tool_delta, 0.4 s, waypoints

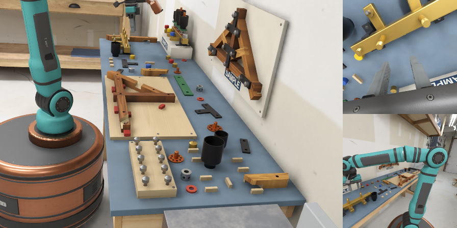R -159 440 1890, 15 99 -7, 5 6 100, 36. Base. Camera 560, 5 44 90, 99 -10 0

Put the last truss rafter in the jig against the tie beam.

R515662506493513478500
